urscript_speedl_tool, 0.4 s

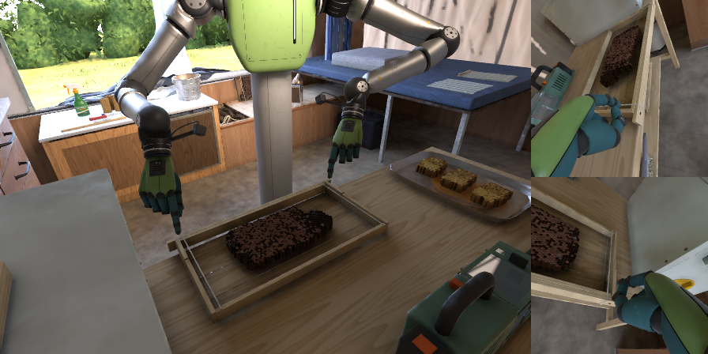R -238 421 572, -1 100 1, 18 1 -98, 0, tips 33 78 95, 28 106 124, 6 40 65, -10 37 61, -22 37 55. L 196 428 786, 1 100 -1, 40 1 91, 0, tips 32 -78 94, 28 -110 122, 6 -41 64, -10 -38 59, -22 -37 54. Camera 1233, -3 50 87, 100 5 0

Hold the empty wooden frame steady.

speedl(in_tool([-0.001, 0.004, 0.021, 0.00, 0.00, -0.02]), a=5) # right
rq_move(255) # right
set_thumb([-0.001, 0.000, -0.003]) # right
set_index([0.001, 0.002, -0.001]) # right
set_middle([0.000, 0.000, 0.000]) # right
set_ring([0.000, 0.000, 0.000]) # right
set_little([0.000, 0.000, 0.000]) # right
speedl(in_tool([-0.009, -0.008, 0.022, 0.00, 0.00, 0.00]), a=5) # left
rq_move(255) # left
set_thumb([0.000, 0.000, 0.000]) # left
set_index([0.000, 0.000, 0.000]) # left
set_middle([0.000, 0.000, 0.000]) # left
set_ring([0.000, 0.000, 0.000]) # left
set_little([0.000, 0.000, 0.000]) # left
